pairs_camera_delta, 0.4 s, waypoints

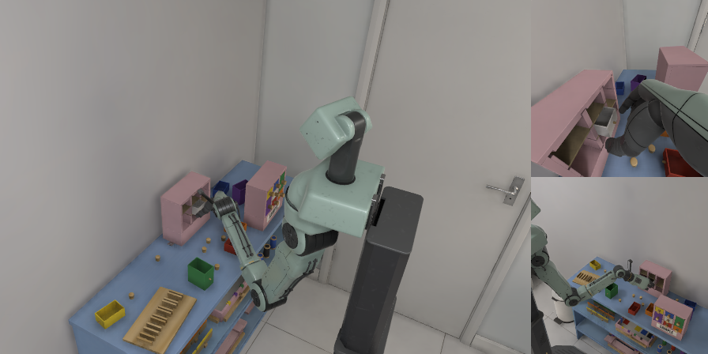R -245 129 1932, -64 41 66, 46 -48 75, 40, tips 19 16 148, 19 97 150, 8 52 90, -14 48 79. Base. Camera 1375, 8 -82 -57

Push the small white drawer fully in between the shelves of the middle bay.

position x=-13 y=+11 z=-29 rotation rx=-0.2 ry=+0.1 rz=-0.3 grip=-1 thumb thumb_x=+0 thumb_y=+0 thumb_z=+0 index index_x=+0 index_y=+0 index_z=+0 middle middle_x=+0 middle_y=+0 middle_z=-1 ring ring_x=+0 ring_y=+0 ring_z=+0
